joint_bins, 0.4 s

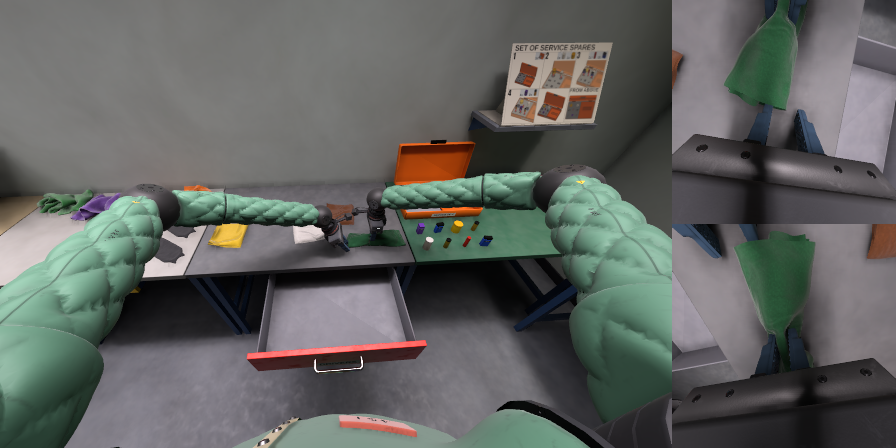R joints 81 40 -110 90 82 -64 -35, 804 -229 841, -1 0 -100, 100 -2 -1, 14. L joints 77 20 -112 84 97 -36 -34, 778 -110 820, -1 -50 -87, -100 1 0, 32. Torso joints 817. Base. Head -5 44. Camera 150 -10 1579, 71 -6 -70, -9 -100 0

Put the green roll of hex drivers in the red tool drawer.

128 128 128 128 126 129 130 46 128 128 128 128 128 128 128 74 128 128 128 128 128 128
